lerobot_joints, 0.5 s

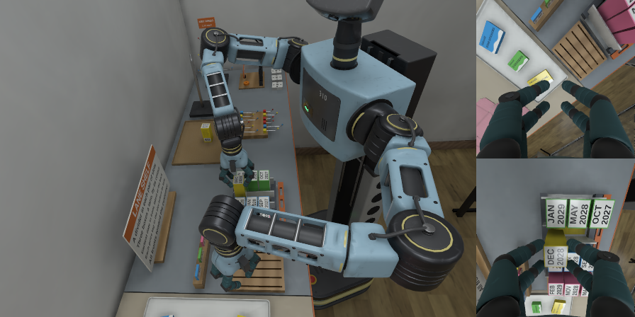R joints 109 18 -113 109 -77 68 105, 382 -10 962, -1 2 -100, -94 34 2, 30, tips 19 -23 130, 19 24 131, -19 23 130, -19 -23 130. L joints 101 63 -99 101 -85 90 -119, 479 308 1017, 0 0 -100, -92 -40 0, 17, tips 19 16 131, 19 -16 131, -19 -17 131, -19 16 131. Torso joints 725. Base. Camera 490 596 1656, -14 -70 -70, -95 30 -12
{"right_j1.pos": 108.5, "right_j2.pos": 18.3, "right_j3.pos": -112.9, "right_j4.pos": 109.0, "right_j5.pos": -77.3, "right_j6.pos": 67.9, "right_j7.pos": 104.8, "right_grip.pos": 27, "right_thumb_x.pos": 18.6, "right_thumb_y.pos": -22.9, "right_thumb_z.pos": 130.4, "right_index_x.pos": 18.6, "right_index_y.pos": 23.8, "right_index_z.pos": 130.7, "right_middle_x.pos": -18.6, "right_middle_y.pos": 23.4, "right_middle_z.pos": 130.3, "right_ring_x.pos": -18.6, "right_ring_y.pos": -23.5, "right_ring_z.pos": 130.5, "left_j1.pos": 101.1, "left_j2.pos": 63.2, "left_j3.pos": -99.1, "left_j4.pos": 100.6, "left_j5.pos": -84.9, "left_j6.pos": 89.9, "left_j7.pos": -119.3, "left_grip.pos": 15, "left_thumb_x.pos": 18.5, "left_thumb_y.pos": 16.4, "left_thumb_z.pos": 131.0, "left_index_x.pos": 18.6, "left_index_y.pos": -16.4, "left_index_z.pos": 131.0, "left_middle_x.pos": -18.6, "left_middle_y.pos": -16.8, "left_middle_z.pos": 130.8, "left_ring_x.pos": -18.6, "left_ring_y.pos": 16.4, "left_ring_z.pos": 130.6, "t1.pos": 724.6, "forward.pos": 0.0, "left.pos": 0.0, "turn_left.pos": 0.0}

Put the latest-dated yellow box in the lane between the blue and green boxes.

{"right_j1.pos": 102.8, "right_j2.pos": 15.8, "right_j3.pos": -117.8, "right_j4.pos": 107.0, "right_j5.pos": -84.0, "right_j6.pos": 62.4, "right_j7.pos": 106.7, "right_grip.pos": 14, "right_thumb_x.pos": 18.6, "right_thumb_y.pos": -15.7, "right_thumb_z.pos": 128.4, "right_index_x.pos": 18.6, "right_index_y.pos": 11.1, "right_index_z.pos": 127.2, "right_middle_x.pos": -18.6, "right_middle_y.pos": 11.8, "right_middle_z.pos": 126.9, "right_ring_x.pos": -18.6, "right_ring_y.pos": -12.4, "right_ring_z.pos": 127.7, "left_j1.pos": 101.1, "left_j2.pos": 63.2, "left_j3.pos": -99.1, "left_j4.pos": 100.7, "left_j5.pos": -84.9, "left_j6.pos": 89.9, "left_j7.pos": -119.3, "left_grip.pos": 15, "left_thumb_x.pos": 18.5, "left_thumb_y.pos": 16.1, "left_thumb_z.pos": 130.5, "left_index_x.pos": 18.6, "left_index_y.pos": -16.7, "left_index_z.pos": 131.1, "left_middle_x.pos": -18.6, "left_middle_y.pos": -16.1, "left_middle_z.pos": 130.7, "left_ring_x.pos": -18.6, "left_ring_y.pos": 15.8, "left_ring_z.pos": 130.5, "t1.pos": 724.6, "forward.pos": 0.1, "left.pos": 0.1, "turn_left.pos": 0.0}
